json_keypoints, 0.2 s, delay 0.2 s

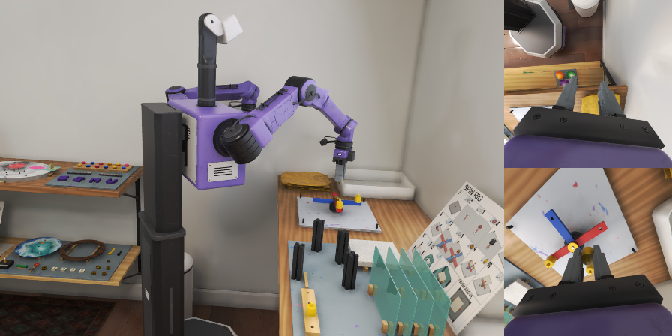R 594 -83 144, -1 0 -100, 81 58 -1, 22. L 389 346 230, 0 0 -100, 71 70 0, 40. Base. Camera -494 -1383 666, 45 85 -29, 89 -45 5
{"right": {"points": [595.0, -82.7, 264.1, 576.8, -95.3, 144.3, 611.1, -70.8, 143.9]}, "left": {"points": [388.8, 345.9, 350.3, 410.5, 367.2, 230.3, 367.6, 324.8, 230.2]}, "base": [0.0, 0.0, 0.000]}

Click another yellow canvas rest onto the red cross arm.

{"right": {"points": [604.7, -45.4, 229.6, 596.9, -51.3, 109.5, 613.0, -39.2, 109.6]}, "left": {"points": [388.7, 345.7, 350.4, 410.4, 367.0, 230.4, 367.5, 324.7, 230.3]}}
